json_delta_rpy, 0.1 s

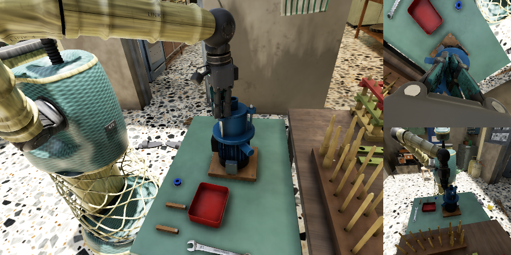R 695 25 266, 0 0 -100, -62 78 0, 8. Camera 891 -493 597, -42 71 -57, 89 43 -13

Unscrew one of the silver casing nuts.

{"arm": {"rotation": {"roll": 0.0, "pitch": 0.1, "yaw": 11.9}, "grip": 0.00}}
